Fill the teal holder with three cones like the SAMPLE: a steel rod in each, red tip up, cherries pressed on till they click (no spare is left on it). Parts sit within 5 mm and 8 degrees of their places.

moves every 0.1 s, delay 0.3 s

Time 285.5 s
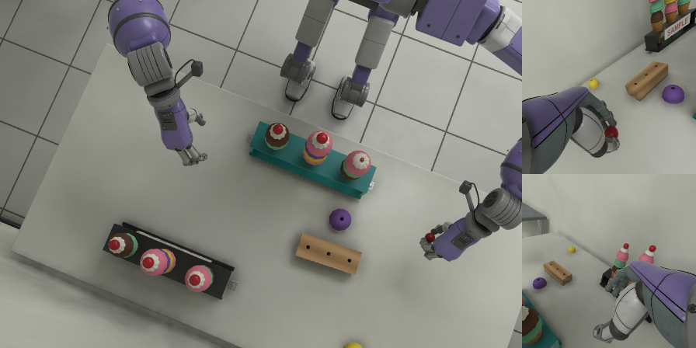C582 R463802314534594499496500400059t515510624i524584625m506584625r490540566e429789404 L597846263487599510562500579018t515470624i524438625m506437625r490459558e660791338

L463464526501518500500e491499487
L464465526501518500500
L464465526501517500500
L464465527500517501500
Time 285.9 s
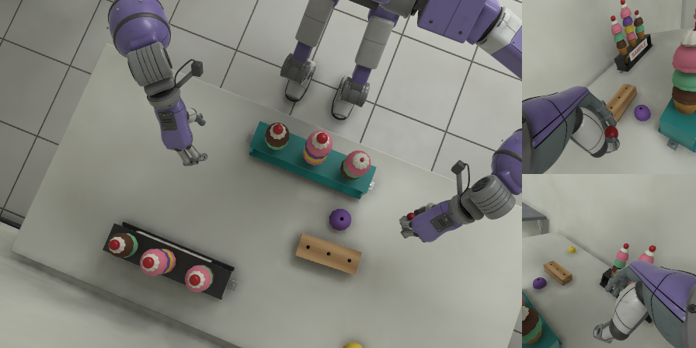C582 R463802314534594499496500400059t515510624i524584625m506584625r490540566e429789404 L583832274490599513579500561018t515470624i524438625m506437625r490458556e659790336

L464465526500517501500
L464464526501518500500
L465465525501517500500
L469470522501515500500
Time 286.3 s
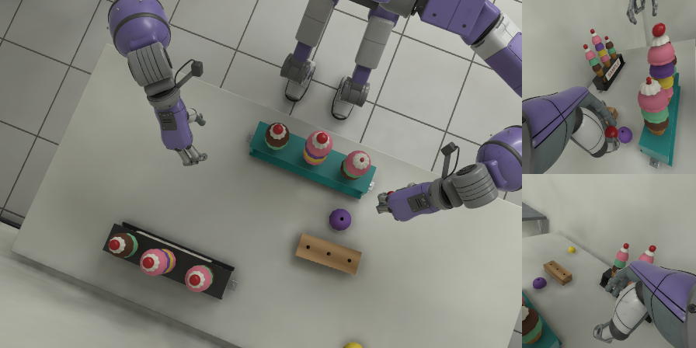C582 R463802314534594499496500400059t515510624i524584625m506584625r490540566e429789404 L568817286493599515592500540018t515470624i524438625m506437625r490458556e653791329

L476477518500512500500
L486487510500507500500
L495495503
R500500500
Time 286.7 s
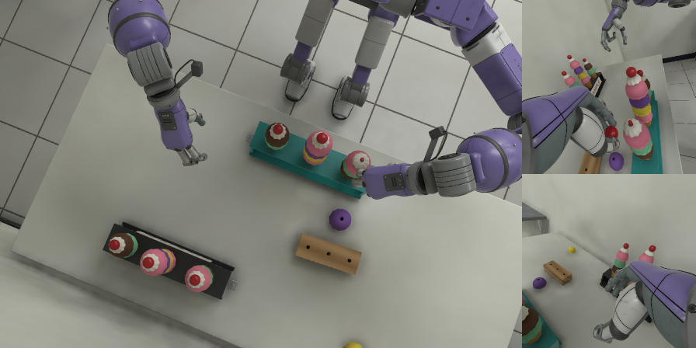C582 R463802314534594499496500400059t515510624i524584625m506584625r490540566e429789404 L555804296497599517598500518018t515470624i524438625m506437625r490458556e641791318

L501500500
L500501501
L499501506e504497502
L498502512
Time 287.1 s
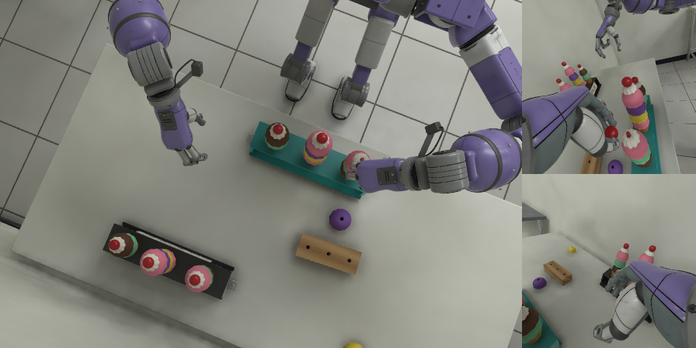C582 R463802314534594499496500400059t515510624i524584625m506584625r490540566e429789404 L553801297498599517599500514018t515470624i524438625m506437625r490458556e637790315

L498502515
L498502514
L499503508
L500505503
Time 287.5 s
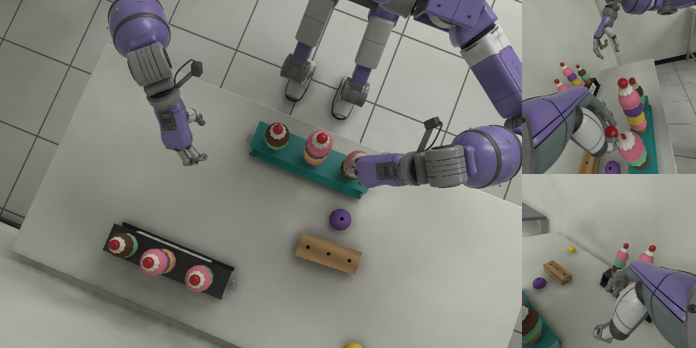C582 R463802314534594499496500400059t515510624i524584625m506584625r490540566e429789404 L552802301498599517599500514018t515470624i524438625m506437625r490458556e638790316

L500506501
L500506500
L500506500
L500505500
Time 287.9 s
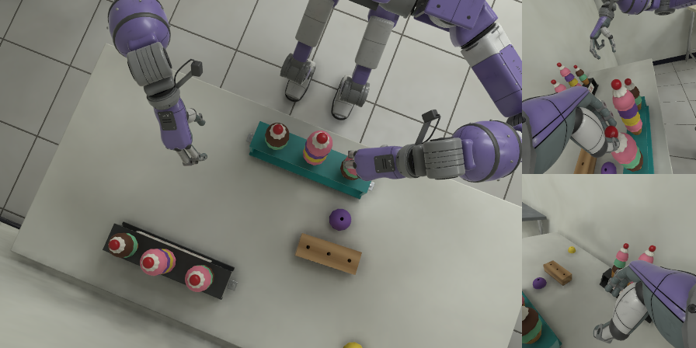C582 R463802314534594499496500400059t515510624i524584625m506584625r490540566e429789404 L552803304498599517599500514018t515470624i524438625m506437625r490458556e640790317

L500503500
hold
hold
hold
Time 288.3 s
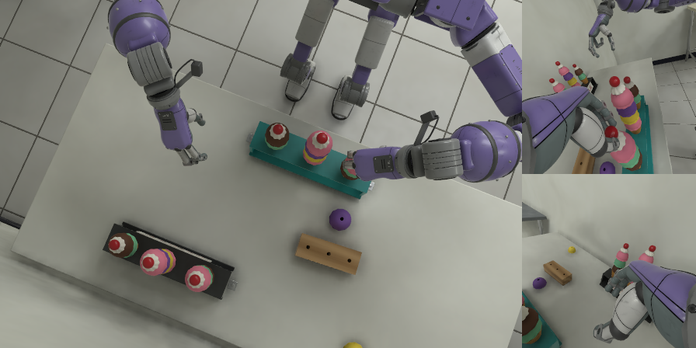C582 R463802314534594499496500400059t515510624i524584625m506584625r490540566e429789404 L552806304498599517599500514018t515470624i524438625m506437625r490458556e640791318

L500502500t502483495i499508498m500508497r500499500
L500504500t502481494i498510497m500509497
L500506500t502481494
L500505500m499510496
L500504500
hold
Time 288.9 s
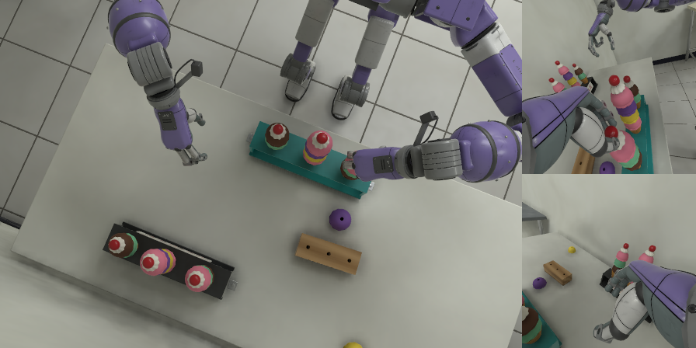C582 R463802314534594499496500400059t515510624i524584625m506584625r490540566e429789404 L552807304498599517599500514017t515469624i524438625m506437625r490457556e640791318

hold
L500500500
hold
hold
hold
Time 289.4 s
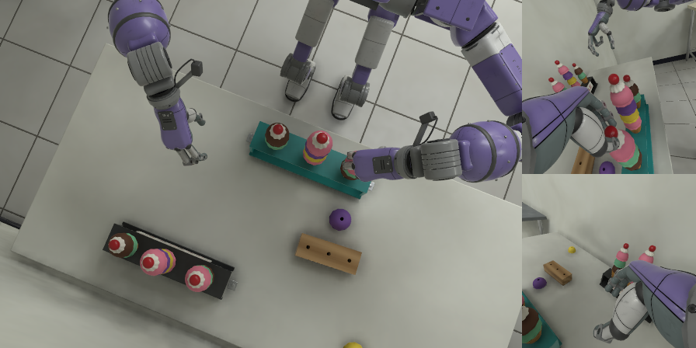C582 R463802314534594499496500400059t515510624i524584625m506584625r490540566e429789404 L552807304498599517599500514017t515469624i524438625m506437625r490457556e641792318

L500500500
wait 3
Lt501486496i499507498m500506498
Lt500496499i500502499m500502499
Lt500501500i500499500m500499500
Lt500501500i500499500m500499500
Lt500502500i500498500m500498500
Lt500502500i500497500m500498500
Lt500506500i500493500m500493500r500501502
Lt500506500r500501505
Lt500504500r500501505
